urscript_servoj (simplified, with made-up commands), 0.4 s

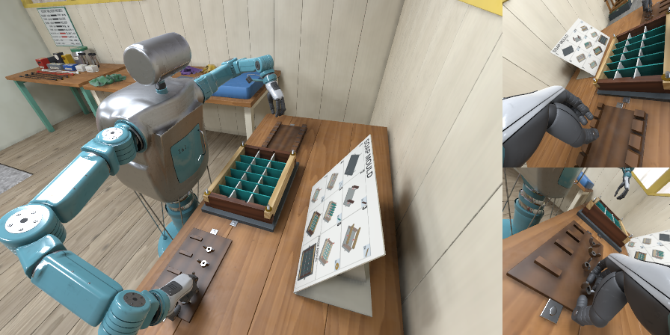R joints 89 83 -93 80 130 -74 -95, 426 -475 5, 0 0 -100, 16 99 0, 16, tips 17 25 107, 17 69 108, 6 43 74. L joints 119 92 -91 127 99 -66 1, 425 335 170, 0 0 -100, -82 57 0, 18, tips 15 -30 124, 21 -63 126, 4 -63 125. Torso joints 214. Base. Camera 726 -631 660, -33 71 -63, 93 37 -7
right: servoj([1.5618, 1.4462, -1.6282, 1.3882, 2.2685, -1.2937, -1.6644])
right: rq_move(214)
right: set_thumb([0.017, 0.025, 0.107])
right: set_index([0.017, 0.069, 0.108])
right: set_middle([0.006, 0.043, 0.074])
left: servoj([2.0796, 1.6048, -1.5828, 2.2138, 1.7249, -1.1595, 0.0185])
left: rq_move(207)
left: set_thumb([0.015, -0.030, 0.124])
left: set_index([0.021, -0.063, 0.126])
left: set_middle([0.004, -0.063, 0.125])
set_torso([0.214])
set_base([0.000, 0.000, 0.0000])

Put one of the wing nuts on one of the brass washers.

right: rq_move(235)
right: set_thumb([0.018, 0.030, 0.107])
right: set_index([0.018, 0.062, 0.108])
right: set_middle([0.007, 0.043, 0.074])
left: rq_move(206)
left: set_index([0.021, -0.064, 0.126])
